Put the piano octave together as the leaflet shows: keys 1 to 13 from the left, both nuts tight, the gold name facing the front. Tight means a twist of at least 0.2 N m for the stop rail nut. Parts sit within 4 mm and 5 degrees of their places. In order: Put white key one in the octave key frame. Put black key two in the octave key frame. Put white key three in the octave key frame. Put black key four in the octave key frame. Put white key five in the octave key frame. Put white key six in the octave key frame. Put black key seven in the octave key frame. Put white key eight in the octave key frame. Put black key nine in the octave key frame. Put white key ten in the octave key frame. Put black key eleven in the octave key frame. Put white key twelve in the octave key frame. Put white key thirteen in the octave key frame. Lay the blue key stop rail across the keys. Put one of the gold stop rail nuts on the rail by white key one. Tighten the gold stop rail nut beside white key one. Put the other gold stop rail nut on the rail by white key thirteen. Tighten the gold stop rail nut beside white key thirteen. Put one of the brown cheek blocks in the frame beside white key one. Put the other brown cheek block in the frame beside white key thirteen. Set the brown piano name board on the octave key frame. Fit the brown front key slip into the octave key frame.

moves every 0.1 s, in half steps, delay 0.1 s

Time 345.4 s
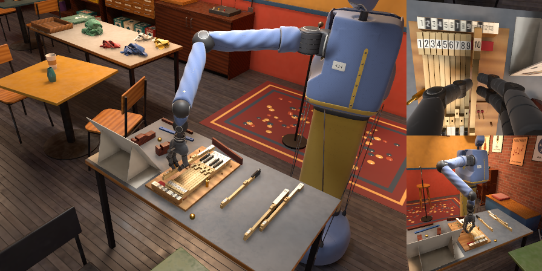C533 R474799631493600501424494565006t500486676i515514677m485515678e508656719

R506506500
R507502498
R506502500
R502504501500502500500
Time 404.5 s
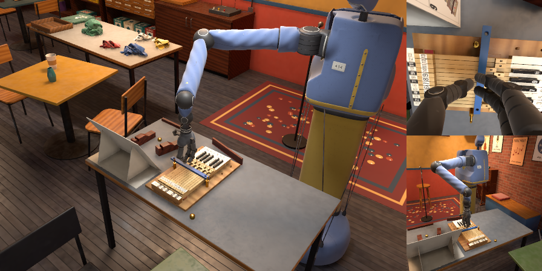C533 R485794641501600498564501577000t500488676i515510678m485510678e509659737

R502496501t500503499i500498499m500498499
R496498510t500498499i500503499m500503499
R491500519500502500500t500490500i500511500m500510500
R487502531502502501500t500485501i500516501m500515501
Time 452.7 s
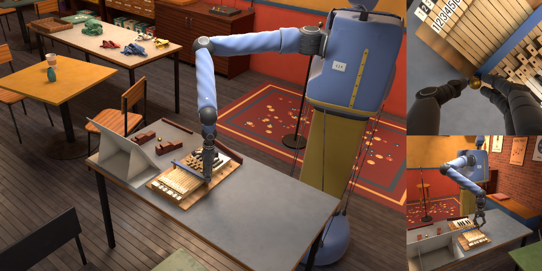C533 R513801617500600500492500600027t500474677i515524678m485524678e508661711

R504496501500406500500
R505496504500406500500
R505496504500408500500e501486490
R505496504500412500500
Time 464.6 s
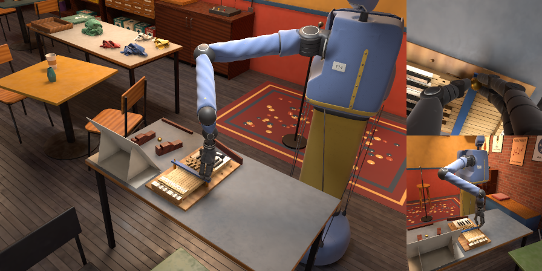C533 R514801618499600500452499412012t500482676i515515677m485520679e509674718

R500496503500592500500e502508501
R500498503500586500500i500487494m500472488
R498498506500572500500i500491496m500470487
R499498507500542500500i500496499m500469487
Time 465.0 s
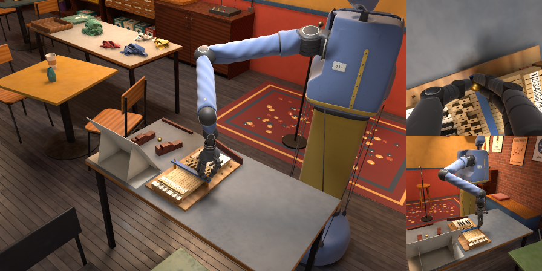C533 R514801617500600500409500459008t500484675i515506673m485522679e510676718

Ri500500501
hold
Ri500501501m500468486
Rt500516493m500477491
Rt500504498i500501500m500493498
Rt500499500m500501500
Rt500498500i500503500m500502500
Rt500497500i500504501m500503500
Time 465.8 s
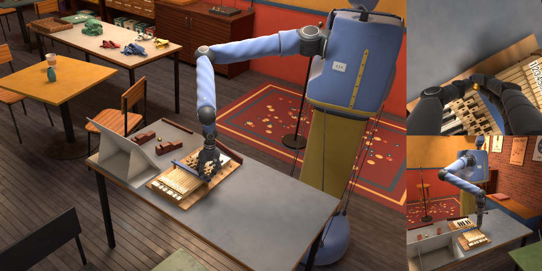C533 R514801617500600499405500470007t500484675i515505673m485523679e510677719

Rt500496500i500508501m500504499
Rt500493501i500518504m500503499
Ri500523506m500499499
Ri500526507m500497499
Rt500499501i500525507m500497500
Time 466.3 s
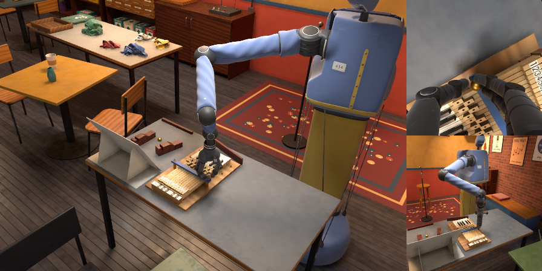C533 R514801617500600499404500471021t500476676i515512673m485527678e510677719

R502500501500494500500i500511503m500498500
R504496498500470500500i500497500
R504496498500442500500i500491499
R502496501500422500500e498488493
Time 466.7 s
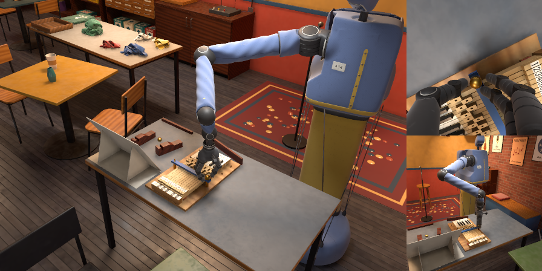C533 R514801618500600500408500462031t500475677i515533680m485524678e510677719

R500496503502414501500i500495499
R500496503502420501500
R502498504500436500500
R502496501500464500500
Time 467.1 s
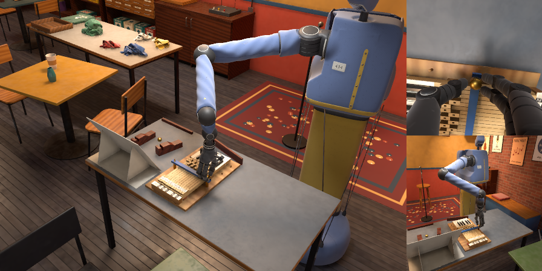C533 R513801618500600500441500419027t500475677i515525678m485524678e510675718

Rt500505500i500495500m500495500
hold
Rt500505500i500495500m500495500
Rt500505500i500495500m500499500
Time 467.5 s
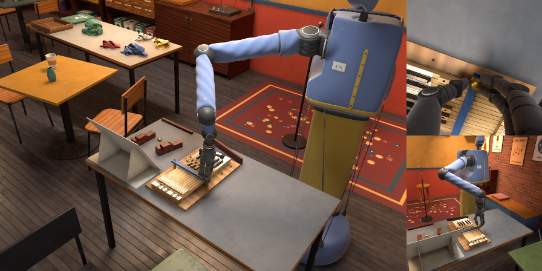C533 R513801618500600500461500408020t500479677i515521678m485521678e510675718

Rt500501500i500499500m500498500
Rt500511496i500492497m500490497
Rt500520490i500485493m500483493
Rt500519491i500485494
R504496501499504502500t500519491i500485494m500484494
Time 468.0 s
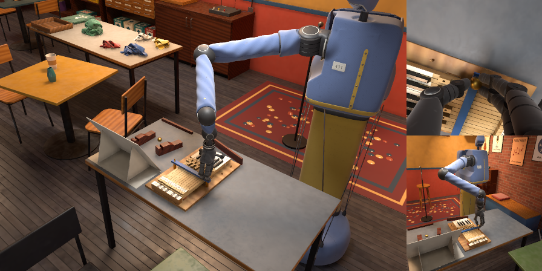C533 R513801618500600500460500408015t500481676i515518678m485519678e510675718

R504496501499516502500t500519492
R503496500500530500500
R503496500500542500500i500485495
R503496500500550500500t500522490i500484494m500482493e500500500
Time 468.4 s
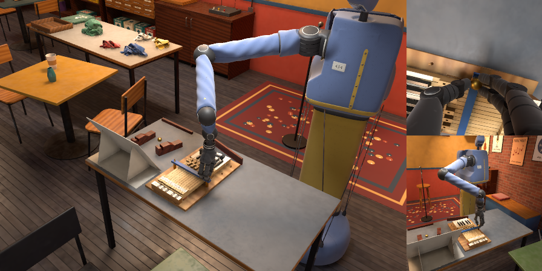C533 R513802618499600500449500414014t500482676i515517677m485519678e510675718

R502496501500552500500t500524489i500484494m500479492
R502496501500552500500t500527487i500484493m500476490
R500496503500554500500
R500496506500552500500i500487494m500473489
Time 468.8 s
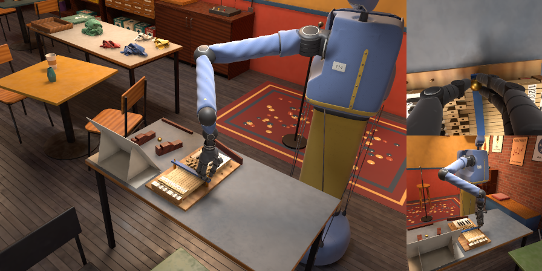C533 R514801617499600500421499438013t500482676i515513676m485521679e510676718

R499496507500546500500i500491496m500472488
R499498507500538500500
R499498507500522500500
R498498509i500495498m500470488
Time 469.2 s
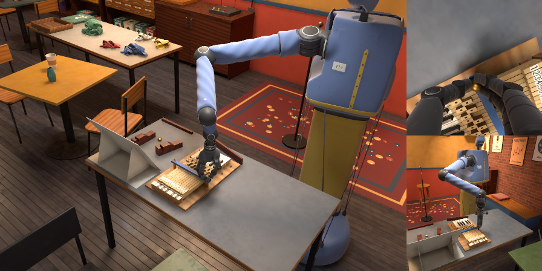C533 R514801617499600499405499468009t500484676i515508675m485522679e510678718

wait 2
Rt500518492i500497499m500478492
Rt500505498i500499500m500493498
Rt500499500i500501500m500501500
Rt500498500i500503500m500502500
Rt500497500i500504500m500503500
Rt500496500i500507501m500504500
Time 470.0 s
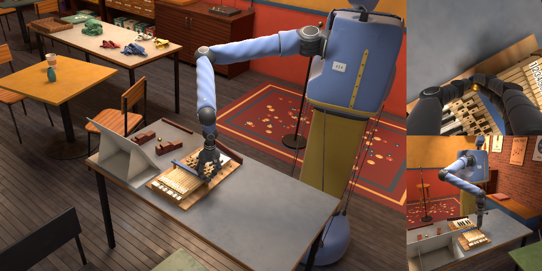C533 R514801617500600499404499471013t500480676i515508674m485525679e510678718

Rt500493500i500516503m500505499
Ri500520504m500501499
Ri500519504m500498499
Ri500512502
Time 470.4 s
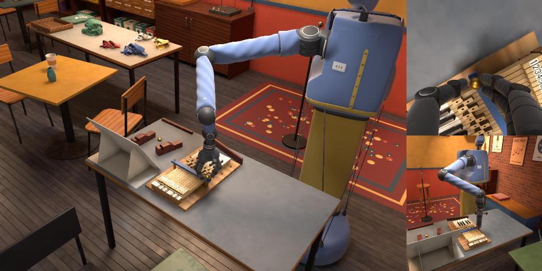C533 R514801618499600499404499471030t500474676i515524677m485528678e510678719

Ri500501501
Ri500495500m500498500
hold
hold
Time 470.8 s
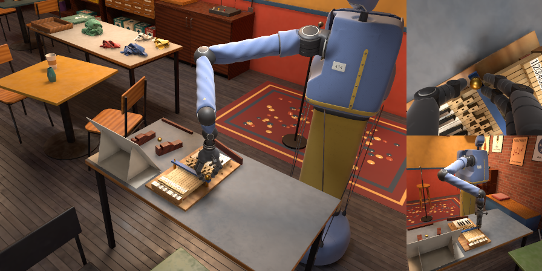C533 R514802618499600500404499471031t500473676i515528678m485526678e510678719

hold
R503482503t500495500i500504500m500505500
R500468506
R489466522500492500500i500504500
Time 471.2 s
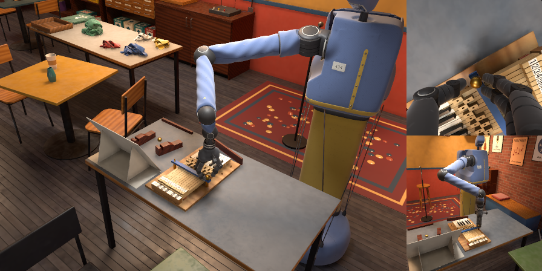C533 R514799618499600499404499471035t500471676i515528678m485527678e510677719

R476476543500484500500e497478537
R458486567500476500500
R444494589500468500500
R436500601500464500500
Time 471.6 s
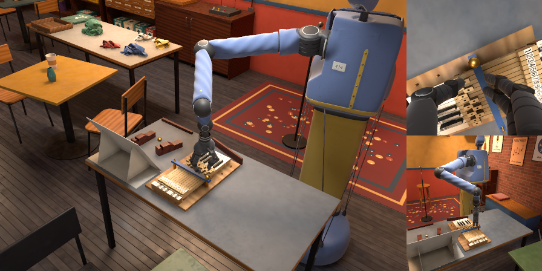C533 R506796630499600500410499457040t500468676i515530678m485530678e509672729

R435500602500464500500
R435500602500462500500
R436500601500462500500
R434500604502462501500
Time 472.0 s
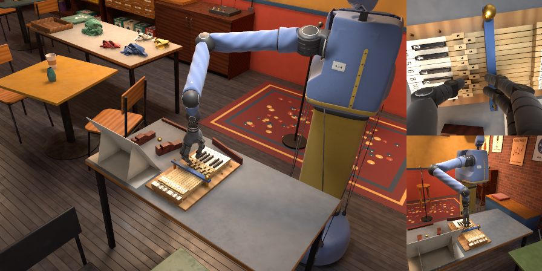C533 R491796652500600499426499433040t500468676i515531678m485530678e511668748

R434498604502462501500
R435498602500464500500
R435500602500464500500
R435500602500462500500
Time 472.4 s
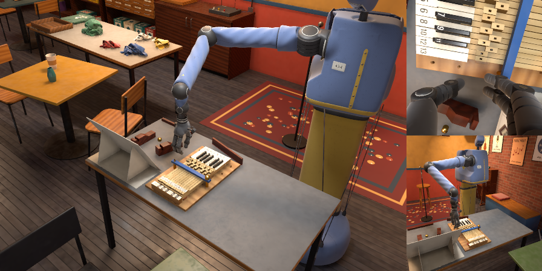C533 R476797675500600500448500415040t500468676i515531678m485530678e515663763

R434500604502462501500
R434500604500462503500
R435498602499462502500
R436498604500462500500
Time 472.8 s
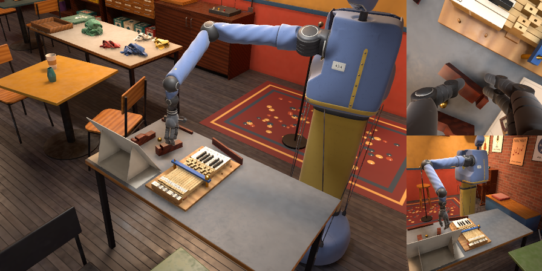C533 R461798699500600500475500403040t500468676i515531678m485530678e518659774

R434498604502462501500
R436500601500464503500
R437500597499464502500
R449504580500470500500
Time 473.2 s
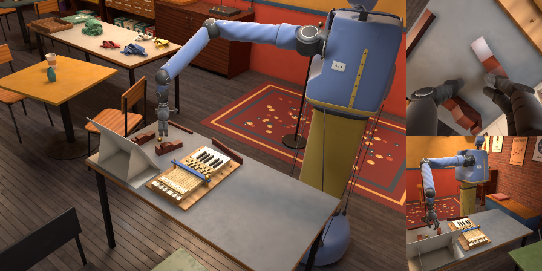C533 R446798722500600500504500400040t500468676i515531678m485530678e521657780

R465510559502480501500
R481518534500488503500
R495524515
R502514504
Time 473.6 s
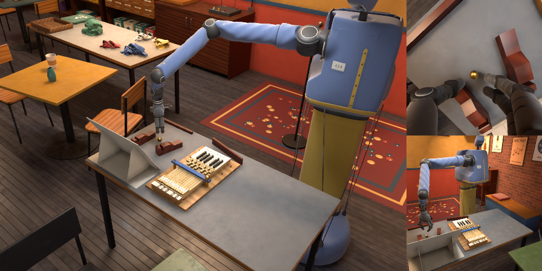C533 R439802733500600499518499402040t500468676i515531678m485530678e521657780

R503502500502500501500
R504496501
hold
hold
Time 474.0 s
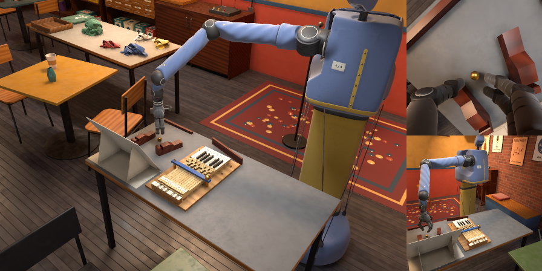C533 R439804733500600500518500402040t500468676i515531678m485530678e521658779

hold
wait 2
R502508501
R500520500
R500526500
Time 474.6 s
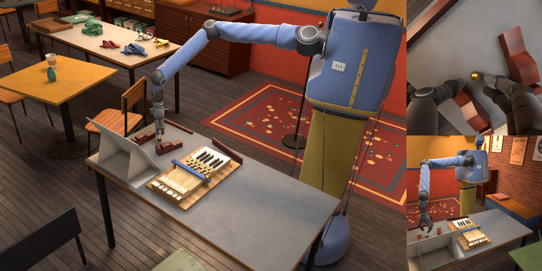C533 R439805733500600500518500402040t500468676i515531678m485530678e520658779

R498528499
R500528500
R503528503
R504528501
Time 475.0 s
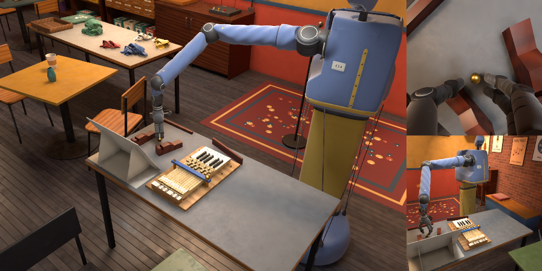C533 R438813733500600500518500402040t500468676i515531678m485530678e519662775

R504526501
R503522500
R503518500
R503508500
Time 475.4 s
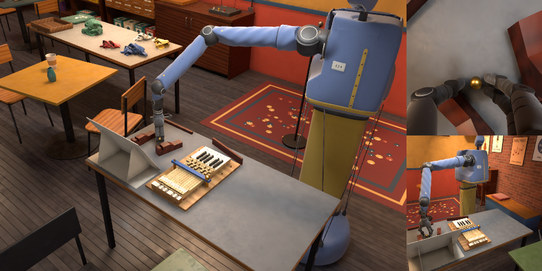C533 R438819733500600500518500402040t500468676i515531678m485530678e518665772

hold
Rm500501500
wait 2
R503498500t500499501
R503494500t500503501i500496501m500497501
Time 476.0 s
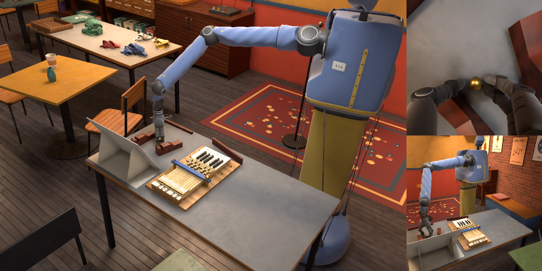C533 R438819733500600500518500402040t500468676i515531678m485530678e518665772

Rt500504500i500495500m500496500
Rt500505500i500494500m500495500
Rt500505500i500494500m500495500
Rt500505500i500494500m500495500
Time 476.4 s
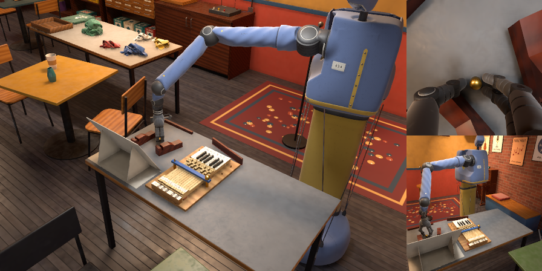C533 R438819733500600500518500402031t500473677i515526678m485526678e518665772

Rt500505500i500494500m500495500
Rt500505500i500494500m500495500
Rt500505500i500494500m500495500
Rt500502500i500499500m500495500
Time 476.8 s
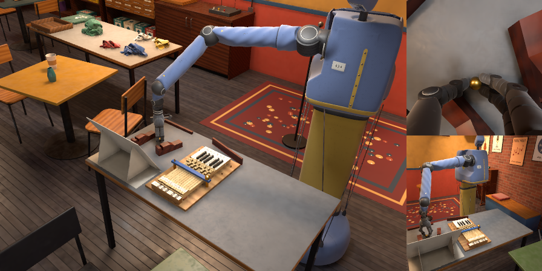C533 R438819733500600500518500402018t500479677i515519679m485520678e518665772

Rt500503499i500497499m500498499
Rt500508497i500493497m500495498
Rt500513495i500489496m500491497
Rt500511496i500492497m500493497
Ri500492497m500492497
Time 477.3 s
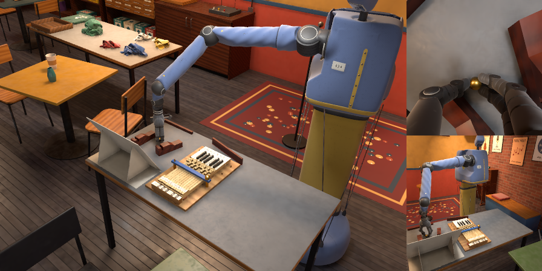C533 R438819733500600500518500402015t500480676i515517678m485519678e518665772

hold
hold
R502482501
R503464500
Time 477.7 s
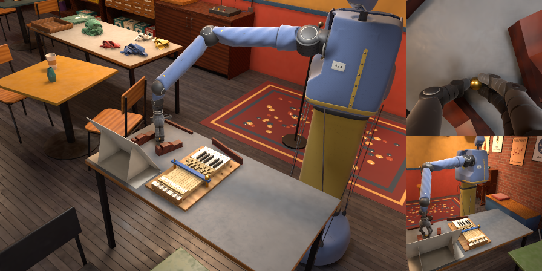C533 R438819733500600500518500402015t500480676i515517678m485519678e518665772

R504436498500494500500
R508416494500486500500
R513420479500468500500t500511496
R517438465500450500500t500512495i500491497m500490497
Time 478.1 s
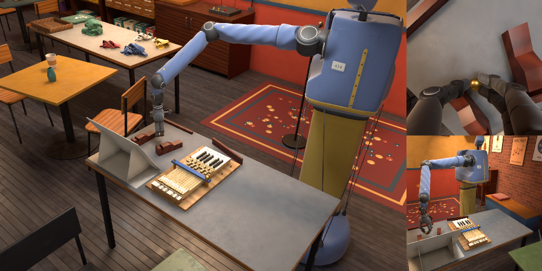C533 R438809732499600500521500402015t500480676i515517678m485519678e520659778

R519464453501434498500t500514494i500490496m500489496
R522482447501422498500i500489496
R524490444500418500500
R524488444500418500500m500488496
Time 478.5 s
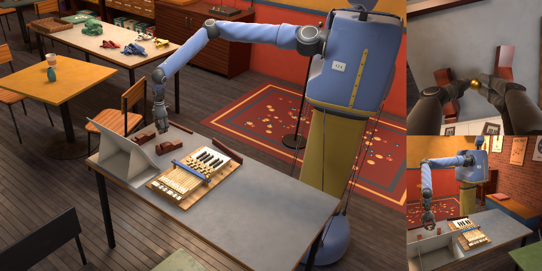C533 R442798722499600500566500425014t500481676i515517678m485519678e520658778

R527488444500420500500
R526490443500420500500
R524488444500420500500
R524488444500418500500
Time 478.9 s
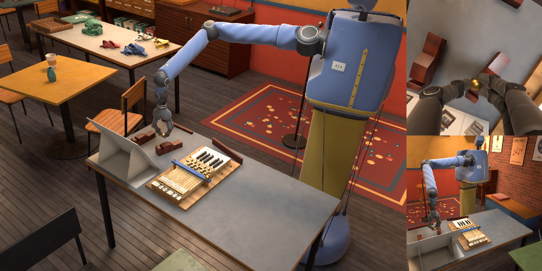C533 R447797709499600500597501478014t500481676i515517678m485519678e519659775

R524490444500420500500
R526490443500418500500
R524488444500418500500e486508467
R524488444500418500500e487510463
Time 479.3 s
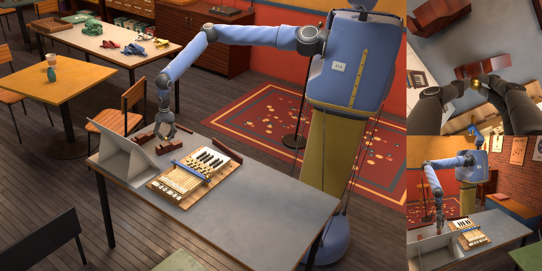C533 R451796698499600500595501532014t500481676i515517678m485519678e517661771

R527486436500408500500
R527488441500416500500
R525488447500420500500
R524488444500418500500
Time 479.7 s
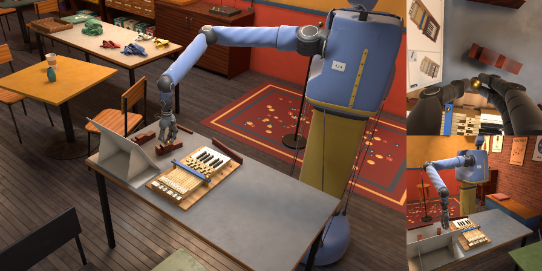C533 R456794684499600500551500586014t500481676i515517678m485519678e515663765

R524490444500418500500
R526490443500418500500
R524488444500420500500e488506455
R524488444500420500500
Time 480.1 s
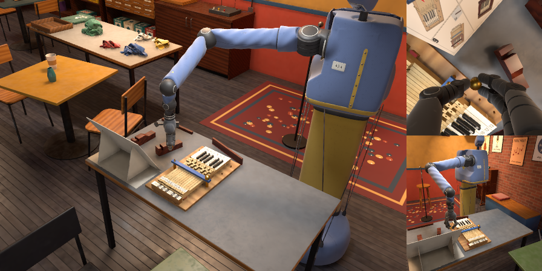C533 R461792671499600500490500599014t500481676i515517678m485519678e513665758

R524488444500420500500
R525490450500424500500
R521496457500436500500
R513504469500454500500
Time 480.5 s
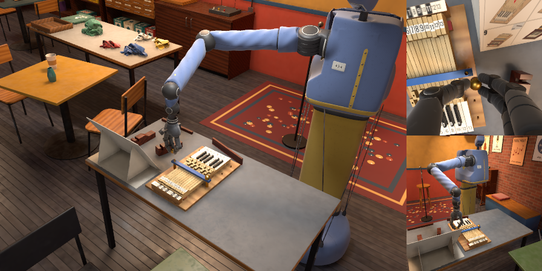C533 R466791659500600500435500576014t500481676i515517678m485519678e511666750

R509514481500474500500
R505520494500490500500
R504514501
hold
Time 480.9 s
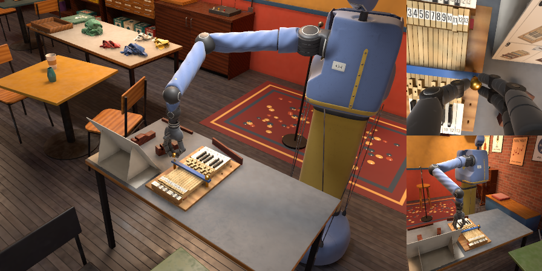C533 R468793654500600500419500559014t500481676i515517678m485519678e511668745

hold
hold
hold
hold
hold
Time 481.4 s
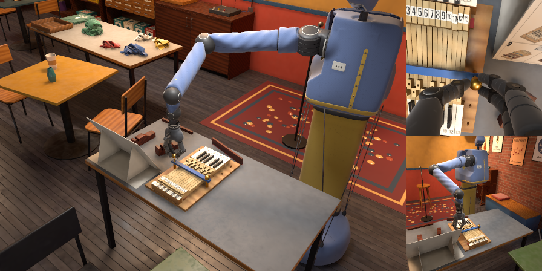C533 R468795654500600500419500558014t500481676i515517678m485519678e511668745

R503500500
R506506500
R506510500
R504512501
R504512501499500502500
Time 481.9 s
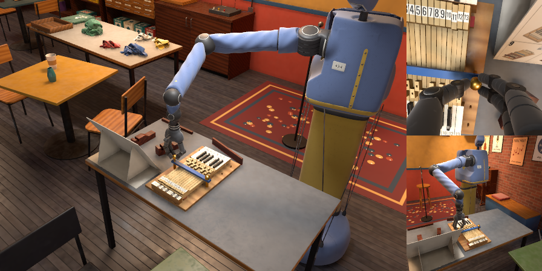C533 R468797654500600500419500558014t500481676i515517678m485519678e511669745

R504512501
R504510501
R504506501
R504502501
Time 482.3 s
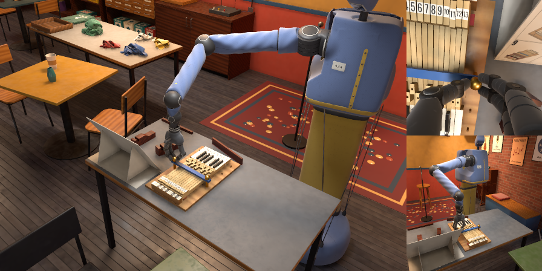C533 R468800654499600500419499558014t500481676i515517678m485519678e511670744

hold
hold
R503500503500532500500t500512496i500490497
R502498501500568500500t500511496i500491497m500489496
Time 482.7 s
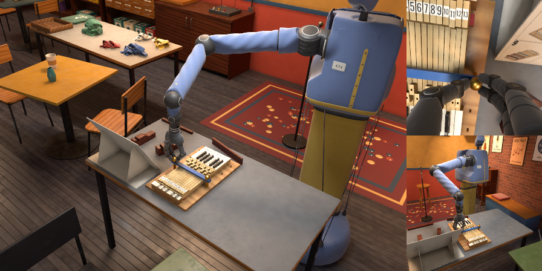C533 R468800654499600500419499558014t500481676i515517678m485519678e511670744

R502498501498584499500t500510496i500492497m500490496e498506490
R503498500498590499500t500510497i500493498
R503498500500594500500m500491497
R503498500500594500500t500509497
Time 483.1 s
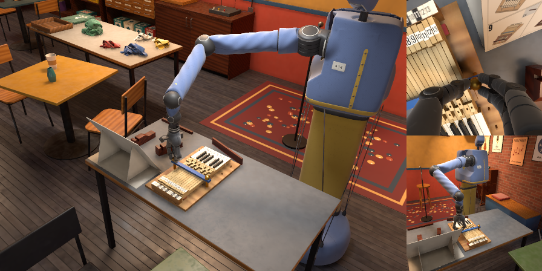C533 R468800654499600500466500594015t500481676i515517678m485519678e511670744

R503498500498594499500
R502498501498594499500m500491497
R502498501500594500500
R502498501500594500500
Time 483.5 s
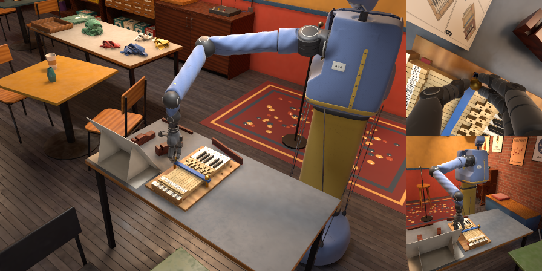C533 R467800654500600500536501593015t500481676i515517678m485519678e511672745

R503498500500594500500e499506492
R503498500500594500500
R503498500500594500500
R503498503500594500500
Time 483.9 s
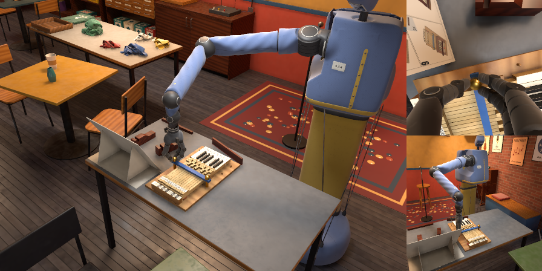C533 R467800655500600500588500547015t500481676i515517678m485519678e511673745

R502498501499592502500i500493498
R503498500499594502500
R504498501498594499500
R503498500498594499500e500506494
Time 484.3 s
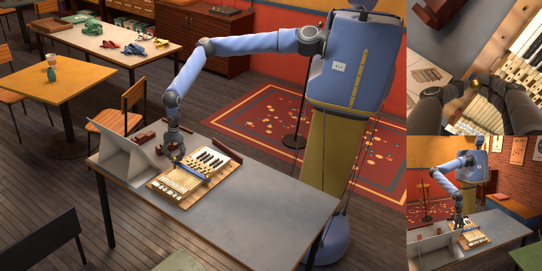C533 R467800655499600500598501478015t500481676i515517678m485519678e512675746

R503498500500596500500
R503498500500594500500
R504498501500594500500
R503498500500594500500
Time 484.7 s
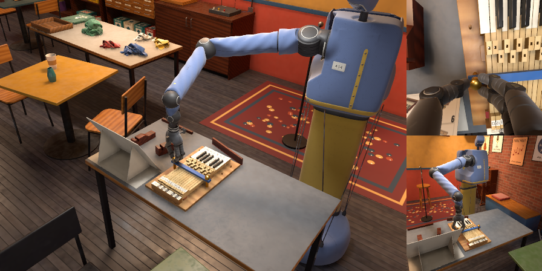C533 R467800656500600500559500419015t500480676i515517678m485519678e512676746

R503498500499594502500
R503498500499594502500
R503498500500594500500e501504496
R503498500500596500500
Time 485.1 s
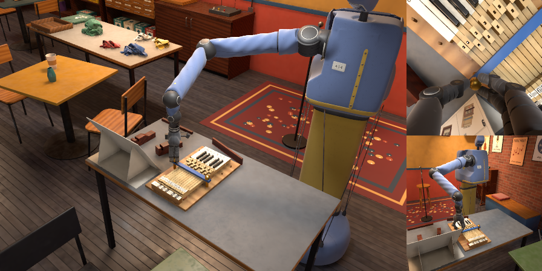C533 R468800655499600500492500400015t500480677i515516678m485518678e512677747

R503498500500594500500
R503498500500592500500
R503498500500594500500
R503498500500594500500
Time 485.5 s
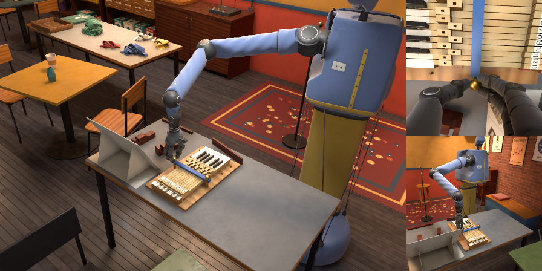C533 R468800655500600500428500431015t500480677i515516678m485518678e513678747

R503498500500592500500
R503498500499588502500
R504498501499572502500
R504498501500538500500
